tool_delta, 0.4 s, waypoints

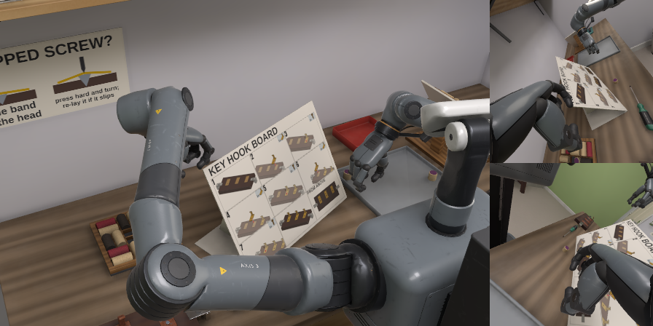R 324 901 1124, 0 100 0, -81 0 -58, 19, tips 17 21 108, 26 71 109, 6 44 75, -13 40 66. L -110 728 948, -1 100 0, -60 0 -80, 20, tips 17 -21 108, 26 -71 109, 6 -44 75, -13 -40 66. Base. Camera 1793, 1 60 80, 100 -1 0

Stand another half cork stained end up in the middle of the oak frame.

R384416525501500500499t500500500i500500500m500500500r500500500 L619424510500501549499t500500500i500500500m500500500r500500500 B500500500
